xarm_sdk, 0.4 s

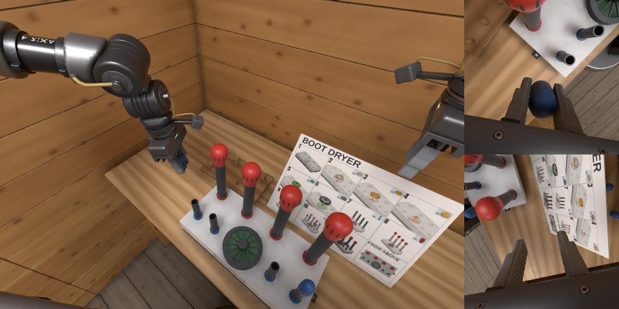R 408 -271 423, 0 0 -100, 84 -54 0, 40. L 473 202 264, 1 -17 -99, -100 2 -1, 27. Base. Camera 129 11 693, 68 10 -73, 14 -99 0
right.set_servo_cartesian([408.1, -270.9, 423.4, 179.9, 0.1, 57.1])
right.set_gripper_position(306)
left.set_servo_cartesian([472.7, 201.9, 263.9, -179.4, -9.6, -91.3])
left.set_gripper_position(206)
base.move(0.0, 0.0, 0.0)

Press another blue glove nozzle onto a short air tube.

right.set_servo_cartesian([408.2, -271.0, 423.4, 179.9, 0.1, 57.1])
left.set_servo_cartesian([426.3, 167.3, 220.5, -179.2, -9.7, -98.3])
left.set_gripper_position(0)
